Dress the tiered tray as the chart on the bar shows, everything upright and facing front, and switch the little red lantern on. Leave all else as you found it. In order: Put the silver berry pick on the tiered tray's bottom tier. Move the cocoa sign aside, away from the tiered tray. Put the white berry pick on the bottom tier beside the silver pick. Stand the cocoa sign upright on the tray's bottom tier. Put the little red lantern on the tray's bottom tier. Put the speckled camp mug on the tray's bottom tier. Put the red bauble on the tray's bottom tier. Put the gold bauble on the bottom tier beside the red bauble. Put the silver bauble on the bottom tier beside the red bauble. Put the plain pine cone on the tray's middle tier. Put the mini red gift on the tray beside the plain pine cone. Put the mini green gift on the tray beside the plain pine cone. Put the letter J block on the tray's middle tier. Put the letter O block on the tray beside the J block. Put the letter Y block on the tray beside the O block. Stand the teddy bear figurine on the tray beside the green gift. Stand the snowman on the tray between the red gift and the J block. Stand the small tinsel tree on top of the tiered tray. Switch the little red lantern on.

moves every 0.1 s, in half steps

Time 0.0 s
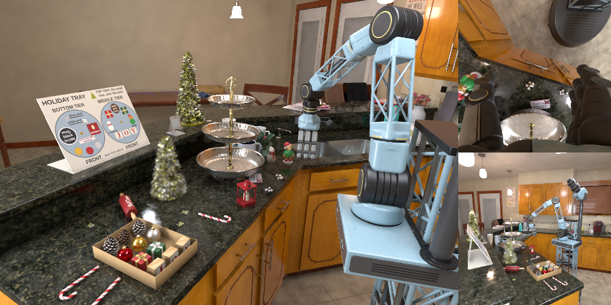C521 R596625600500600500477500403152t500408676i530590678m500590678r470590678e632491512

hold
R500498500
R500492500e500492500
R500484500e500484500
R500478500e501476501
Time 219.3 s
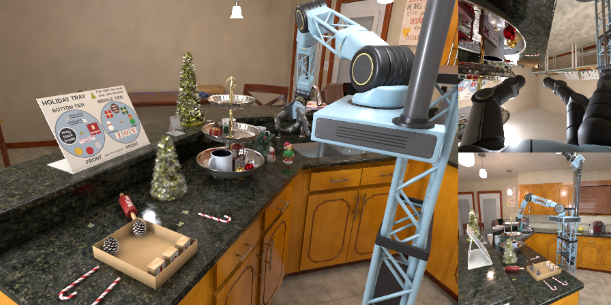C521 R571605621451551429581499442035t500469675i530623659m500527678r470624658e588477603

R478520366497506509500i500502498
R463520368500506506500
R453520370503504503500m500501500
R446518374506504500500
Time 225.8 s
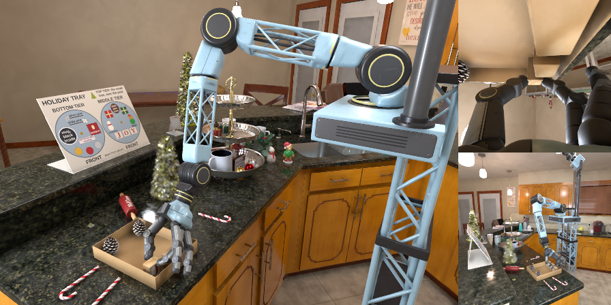C521 R451655439463572441584498446026t500475675i530604671m500524677r470605671e496496516

Rt500499500
Rt500499500i500502499r500501499
Rt500498500m500501500
Rt500497500m500502500
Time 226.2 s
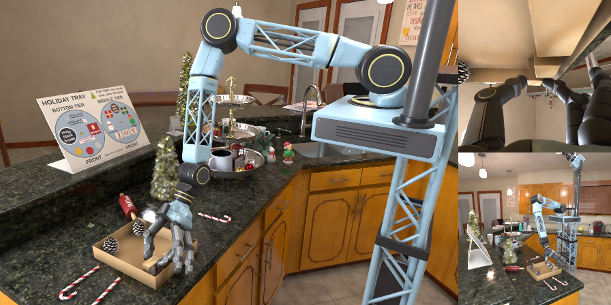C521 R451655439463572441584498446031t500472676i530609668m500527678r470609668e496497515

Rt500497500
Ri500504498r500505497
Rt500498500i500508495r500510493
R501502501499502499500t500498500i500509494m500502500r500511492
R503506506499508499500i500509493r500509493
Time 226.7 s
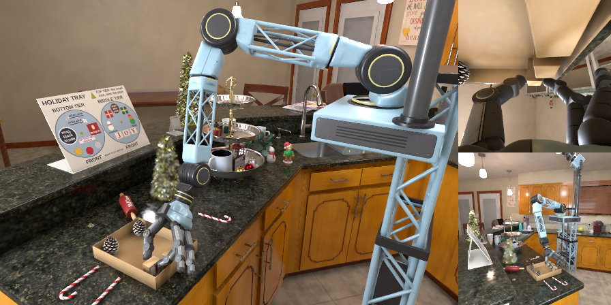C521 R451655439463572441584498445034t500470676i530616664m500528678r470618663e496497516

R504508507499510499500i500508494r500506495
R504506504500508497500i500506495r500504497
hold
R499502501500502500500r500501499
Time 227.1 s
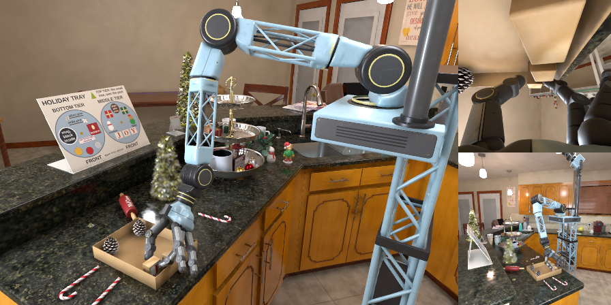C521 R452656440461572443580496441037t500469676i530624658m500529678r470624657e496497514

Ri500501499
R500500500t500503500m500498500
Rt500507500m500494500r500501499
Rt500510500m500491500
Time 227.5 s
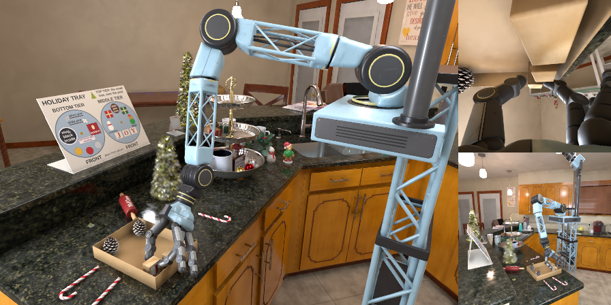C521 R452656440461572443580497440030t500473676i530624657m500526678r470624657e496497514

Rt500507500
Rt500502499i500499501m500497499r500499501
Rt500504498i500495504m500491497r500493506
Rt500507497i500493506m500487495
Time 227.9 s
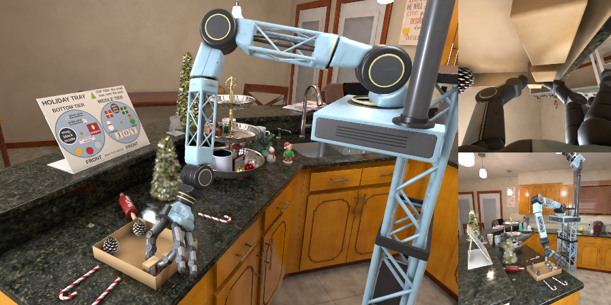C521 R452656440461572443580497440026t500475676i530622659m500524678r470621660e496497514

Ri500492506m500488496r500492506
Rt500509498i500492506m500487496r500492506
Ri500492506r500492506
R497494503i500492505r500492505
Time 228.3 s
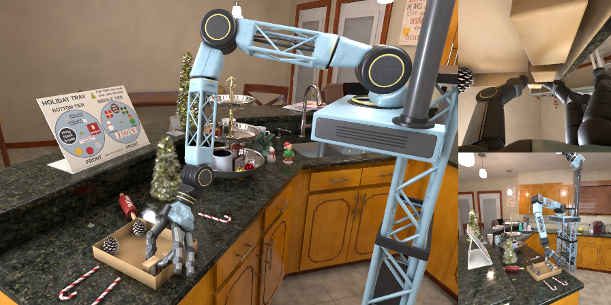C521 R452656440461572443580497440025t500475676i530612666m500524678r470612667e496497514

R490484510501502499500t500508497i500492505r500492505
R483472517501504499500i500492505r500492505e509478522
R481466523i500492505r500492505e512472528
R484472520i500492504r500492504e510478524
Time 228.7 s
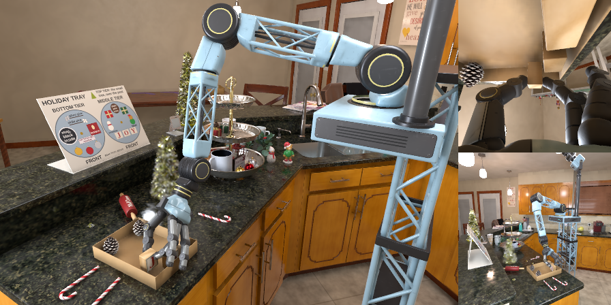C521 R449651444460573444579497439025t500476675i530602672m500524678r470602673e497493517

R492484512i500491504e506488511
Ri500493503r500496502e501496501
Rr500496502
hold
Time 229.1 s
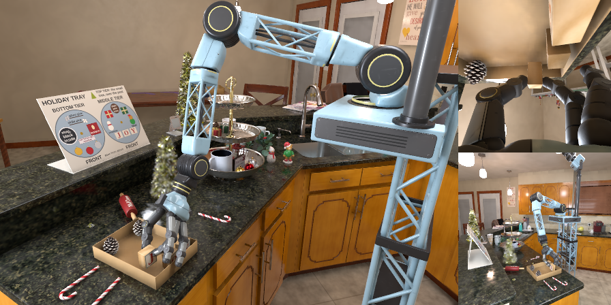C521 R448650445460573444579496439025t500476675i530595676m500524678r470596676e498491518

R497488509500502500500
R491466521e513474527
R497444538e525454543
R515432553499502501500e534438552
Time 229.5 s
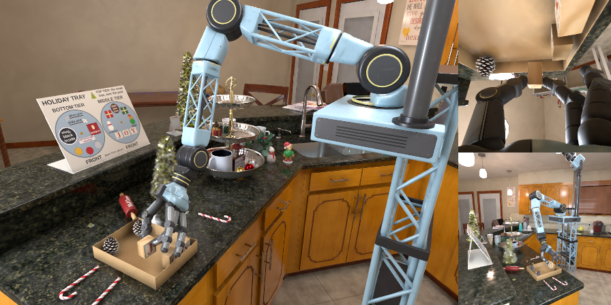C521 R447642450459573445578497438025t500476675i530594676m500524678r470595677e501486523

R541424564499502504500e542426554
R565420571497500506500e551418557
R583422576496500504500e560420562
R593430580496500504500e564430569
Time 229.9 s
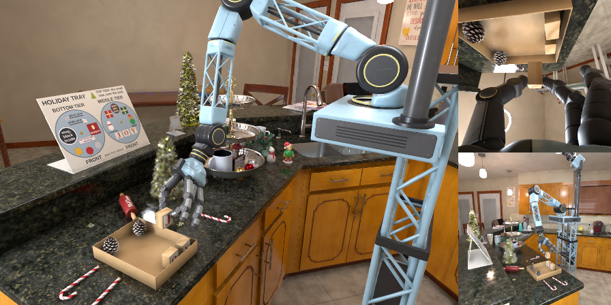C521 R461626465456570444578498437025t500476675i530594676m500524678r470595677e511469533

R597440581
R601448582494498503500
R603456587494500503500
R604464591494500503500
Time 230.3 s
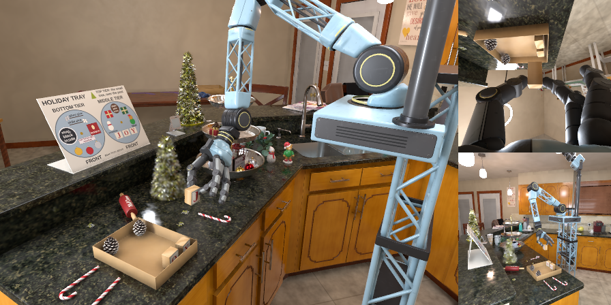C521 R481615482454568443577499436025t500476675i530594676m500524678r470595677e525457547

R603470592496500504500
R603478595496500504500
R601482597496500504500
R601486599494500503500e587492580
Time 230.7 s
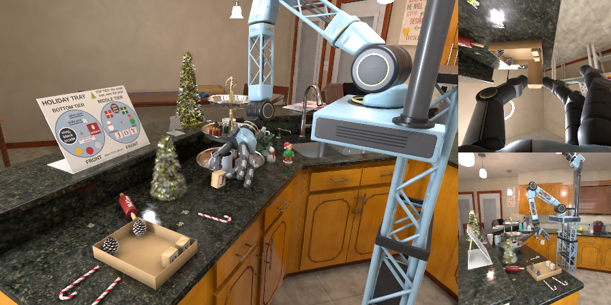C521 R502610502451565442577500436025t500476675i530594676m500524678r470595677e540452561

R602488602496500504500
R600488604494502506500
R599486602494502506500
R596486602494502506500
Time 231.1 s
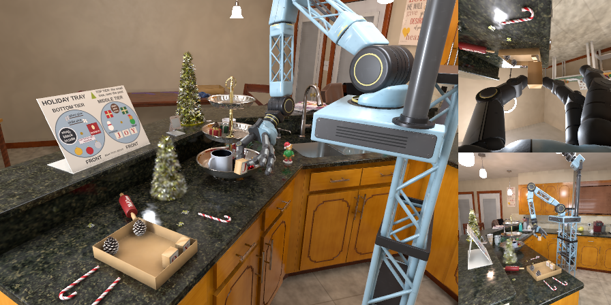C521 R522607523448561441576501434025t500476675i530594676m500524678r470595677e559450575

R593484608496502507500
R590482611495502509500
R582478614493504507500
R572474618492504509500
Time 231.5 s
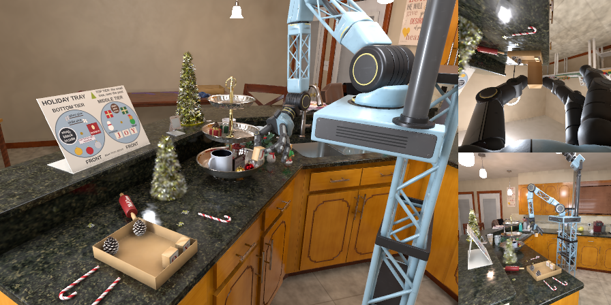C521 R540602545442556440573503432025t500476675i530594676m500524678r470595677e575448583

R561470624492504509500
R550466627489504509500
R533464631488504510500
R513464631483506512500
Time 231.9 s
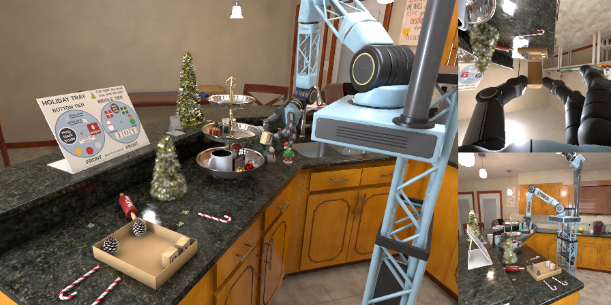C521 R548594571437547438571503430025t500476675i530594676m500524678r470595677e586449587

R493468629483506512500
R475476622485506513500
R458486611485506513500
R446498598488504513500
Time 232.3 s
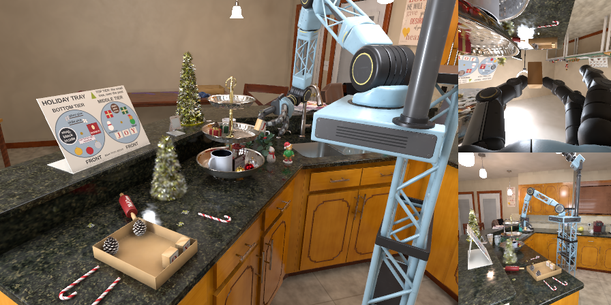C521 R542589596432535436569500427025t500476675i530594676m500524678r470595677e589457594

R437510584492502509500
R430524568497500506500
R426536549504496501500
R427548530511494497500
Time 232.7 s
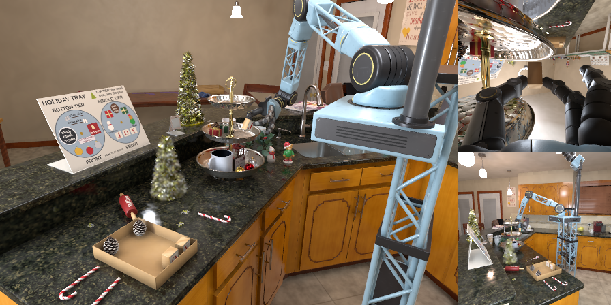C521 R529595608433533434571501429025t500476675i530594676m500524678r470595677e584469599

R437546511515492493500
R450538500515492490500
R463526492514494491500
R474518492513496493500
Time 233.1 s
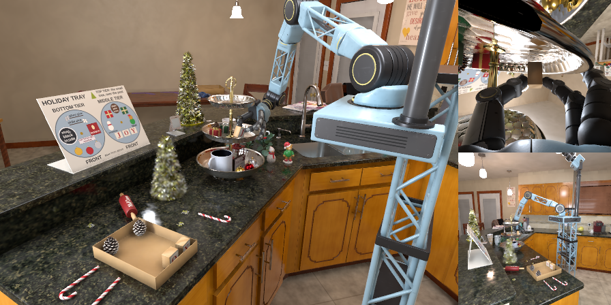C521 R519602608439544434575504434025t500476675i530594676m500524678r470595677e575473597

R486510495508498494500
Rt500507498m500486495
R500500500501500499500
hold
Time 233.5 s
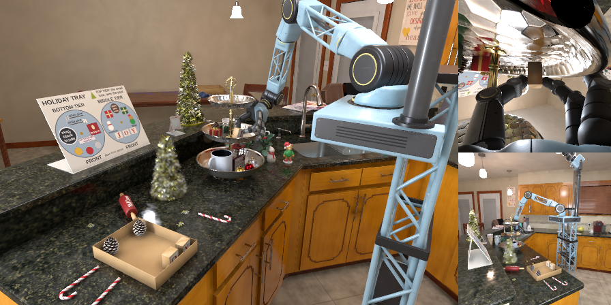C521 R518603608441547434575504434025t500475676i530594676m500524678r470595677e573471596

R500500500
R499502499
R499504499
R500504500
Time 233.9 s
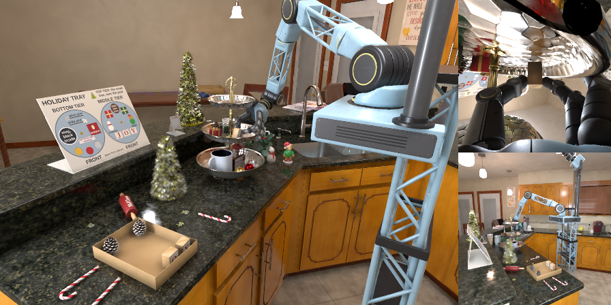C521 R518604608441547435575504434025t500475676i530594676m500524678r470595677e572472596

R500504500
R500504500
R500506500
R500506500
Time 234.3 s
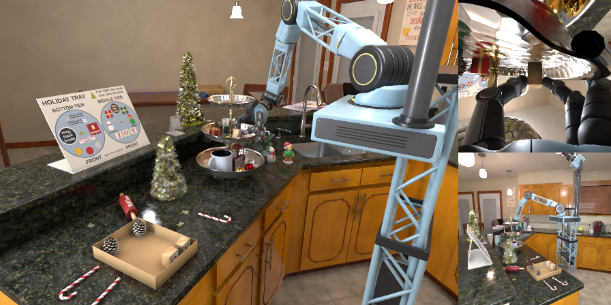C521 R518605608441547434575504434025t500475676i530594676m500524678r470595677e572473596

R500504500
R500500500
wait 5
R501500499t500505498m500490497
Rt500502499m500497499
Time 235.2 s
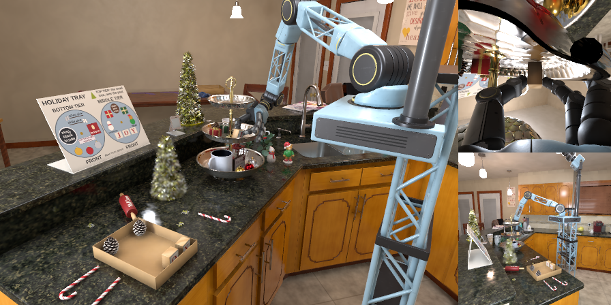C521 R518605608441547434575504434025t500475676i530594676m500523677r470595677e572473596

Rt500499500m500501500
hold
Rt500499500m500501500
Rt500499500m500501500
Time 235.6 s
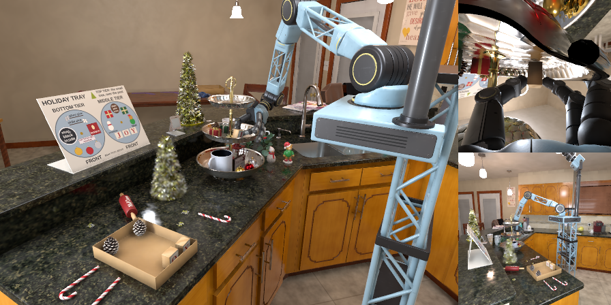C521 R518605608441547435575504434029t500473676i530594676m500526678r470595677e572473596

Rt500496500i500502499m500503500r500502499
Rt500492500i500513494m500507500r500512493
Ri500520489r500518490
Rr500520488
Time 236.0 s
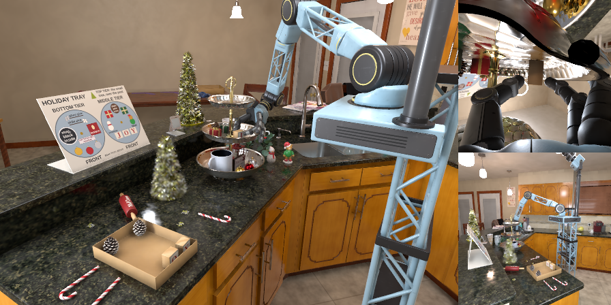C521 R518605608441547435575504434041t500467676i530609669m500532678r470608669e572473596

Ri500516489r500518488
Ri500512491r500512491
Ri500509493r500507494
Rr500504497
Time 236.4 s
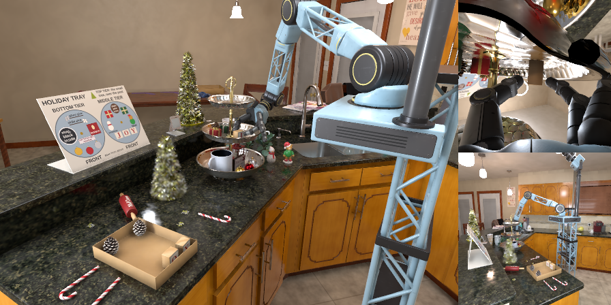C521 R518605608441547435575504434044t500465676i530623658m500533678r470622659e572473596

Ri500502498
hold
Ri500501499
R501498501i500503497r500501499
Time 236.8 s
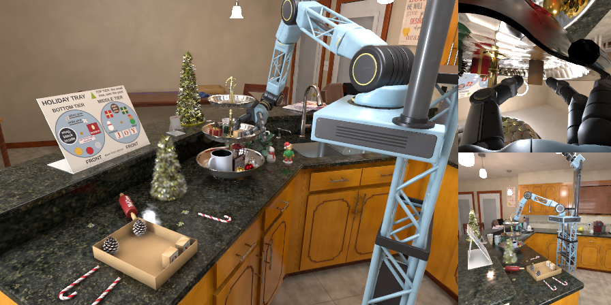C521 R518605608441547435575504434044t500465676i530622659m500533678r470624657e572473596

R512494511497502500500
R522488518496504499500
R530484520493506499500
R529480516493504499500
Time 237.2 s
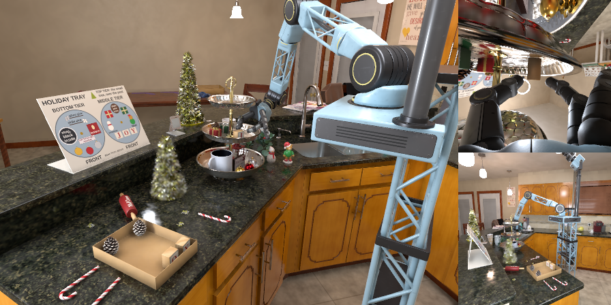C521 R522603611439545435574501432044t500465676i530622659m500533678r470625657e575472597

R520488508
hold
R500500500
hold
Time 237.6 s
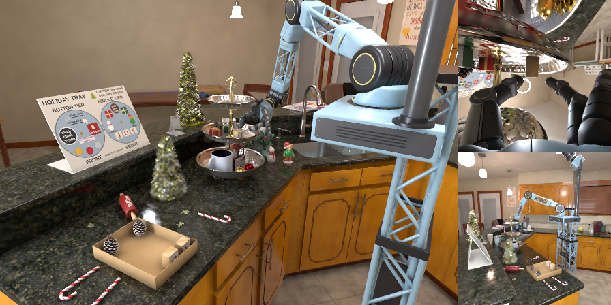C521 R524601612439544434573500432044t500465676i530622659m500533678r470625657e576472598

hold
R504498498
R524486498497502500500
R548476496t500501500i500503497m500499500
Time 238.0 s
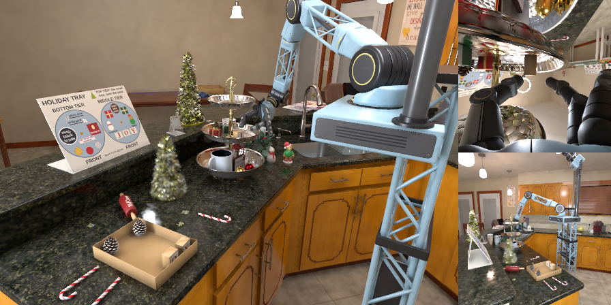C521 R527599612438544434573499431044t500465676i530622659m500533678r470625657e577471598

R575474483t500503499i500502498m500496499r500499501
R588480462500498503500t500501500i500503497m500499500r500501500
R588494443503496503500t500501500i500503497m500499500
R579504429504496501500t500504499i500502498m500495499r500497503
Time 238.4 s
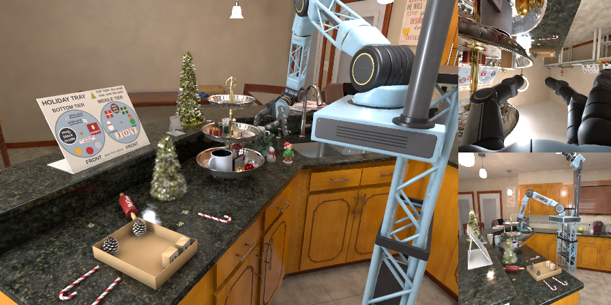C521 R545596603438544435573501432041t500467676i530621660m500531678r470625657e585464597

R566514416506494500500t500502500i500504497m500498500r500499501
R551520405506494500500t500502500i500503497m500497500
R530526396507492498500t500500501i500504496m500501501
R510530388508494497500t500501500i500501499m500498500
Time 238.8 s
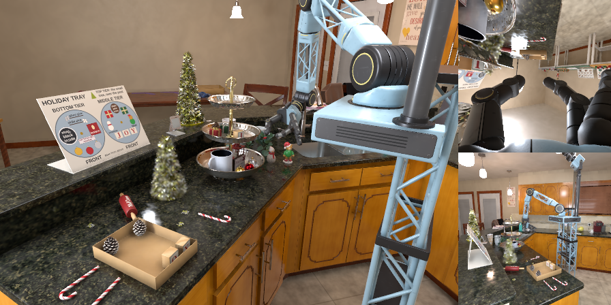C521 R554600586439546435575504434036t500469675i530623658m500528678r470624658e588459595

R487532383507494496500t500500501i500501499m500501500
R469534379507494493500m500501500
R449534380507492493500
R435530383508492491500
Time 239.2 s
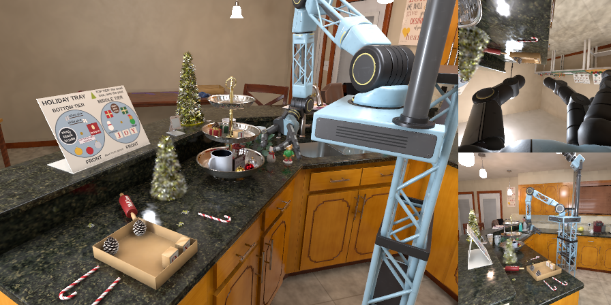C521 R546608559444552435578505437037t500469676i530624657m500529678r470624657e581458592

R425528387507494490500
R421526392507494490500
R415524395507494490500
R412522395508494491500t500500499
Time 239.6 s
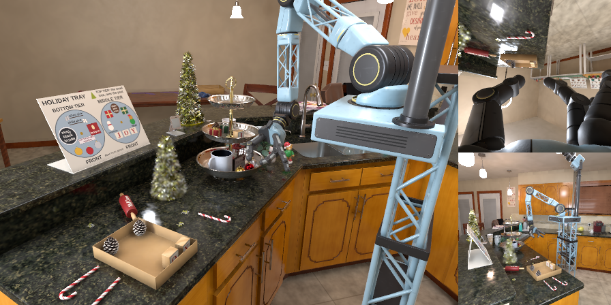C521 R530614536451558435581503441037t500469676i530624657m500529678r470624657e566458585

R410520395508494491500
R412520395508494491500
R411518396507494493500
R412518395507494493500
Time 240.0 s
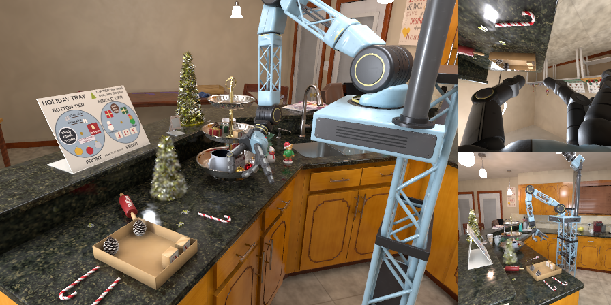C521 R512618514457564436584501445037t500469676i530624657m500529678r470624657e549459575

R412518395506494494500e425514445
R412520395507496496500e428518442
R411524396507496496500e425522437
R414528396507496496500
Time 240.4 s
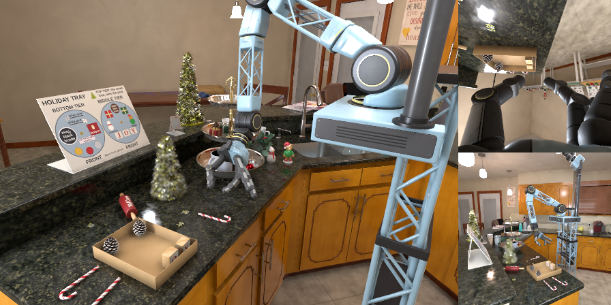C521 R494623493463568437586500449037t500469675i530624657m500529678r470624657e533463563

R413534397506496497500
R415542400506498497500
R417550404506498497500
R420556404507498498500
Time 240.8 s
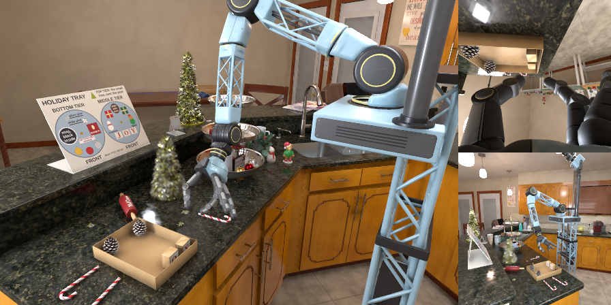C521 R477633472467572439587499451037t500469675i530624657m500529678r470624657e517472548

R426562413507498498500
R434562421504498498500
R452554440e459558453
R469542460503500500500e472544468
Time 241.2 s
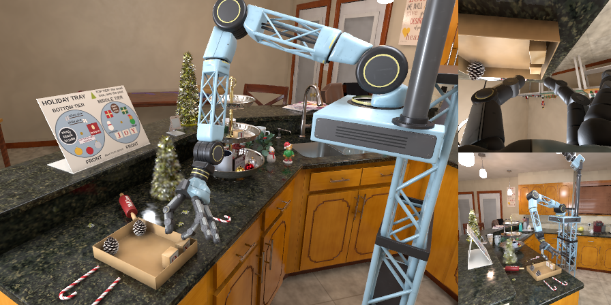C521 R465645457469573440588499453037t500469675i530624657m500529678r470624657e506485535

R484524482e484522476
R496508496
hold
hold
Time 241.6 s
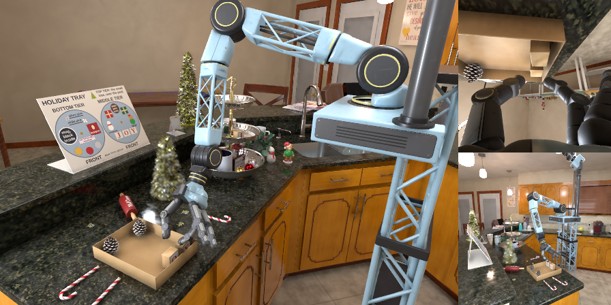C521 R464647455469574440588499453037t500469675i530624657m500529678r470624657e504487532

hold
hold
R497514492501500499500
R494528483
R494530480500500497500
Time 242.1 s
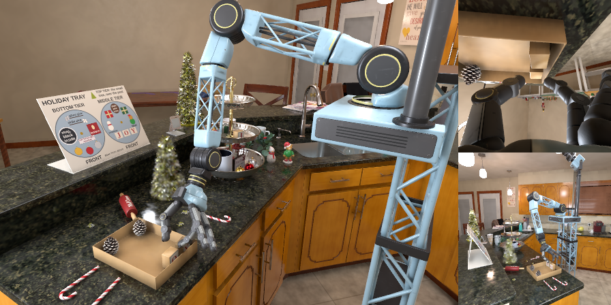C521 R463650453469574441588499453037t500469675i530624657m500529678r470624657e502490530

R497524483
R500516489501500499500
R503512491
R501508493
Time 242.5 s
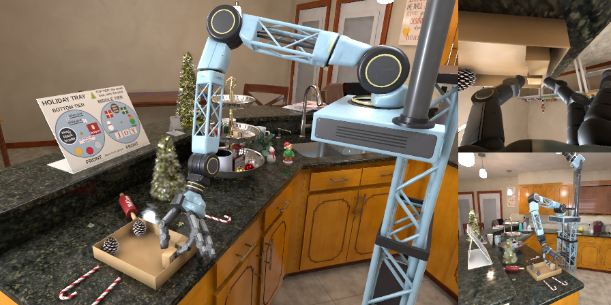C521 R463654451470575441588498453036t500469675i530624657m500528677r470624657e501493528

hold
Rm500503502
Rt500501501m500502502
Rt500504500m500498501
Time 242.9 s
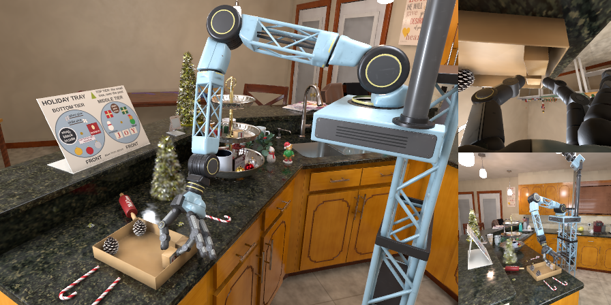C521 R463654450470575441588498453034t500469676i530624657m500526677r470624657e500493528

Rm500498501
Rt500505500m500497501
Rt500505500m500497501
Rt500501500m500501501
Rt500503499i500498502m500496499r500499501
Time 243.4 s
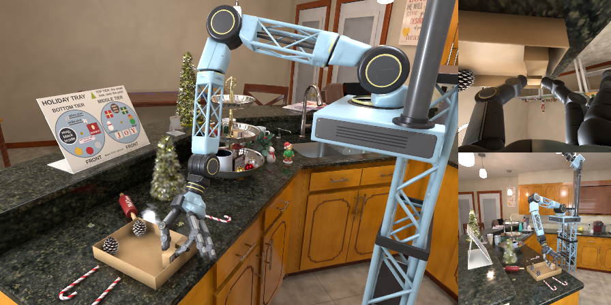C521 R463654450470575441588498453027t500473676i530624657m500523678r470624657e500493528

Rt500506498i500493506m500491497r500495504
Rt500508497i500493506m500488496r500491507
R497502503i500492506r500492507
R494502503t500509497i500492506m500488496r500492506
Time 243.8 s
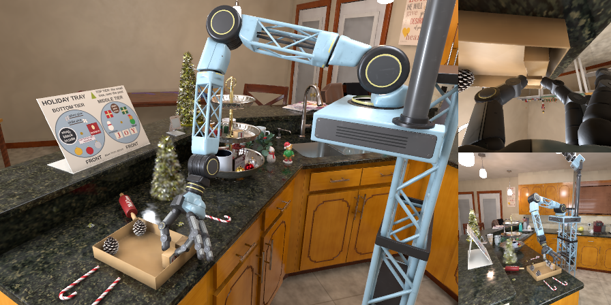C521 R463654450470575441588498453025t500474675i530616664m500522677r470616664e500494528

R487500507t500508498i500492506r500492506
R483500512i500492505r500492505
R482500513i500492505r500492505
R488500510t500505499i500495503m500492498r500495503
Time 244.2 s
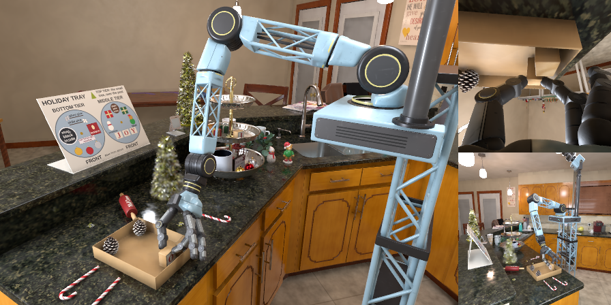C521 R460654452470575441588498453025t500474676i530606670m500522677r470606671e501494530

R492500506t500502499i500502499m500497499r500502499
Rt500499500i500505497m500501500r500505497
Ri500505497
Rt500499500
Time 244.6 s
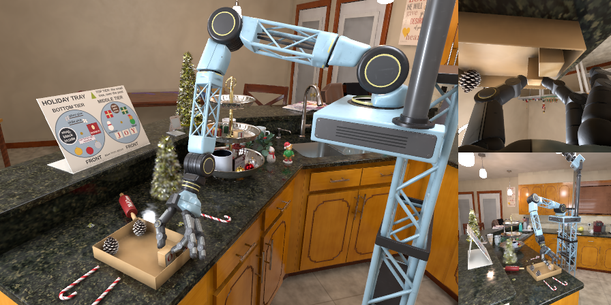C521 R459654453470575441588498453028t500473676i530610668m500524677r470610669e501495531

Rt500498500m500500499
Rt500497500m500502500
Rt500497500m500502500
R500500500
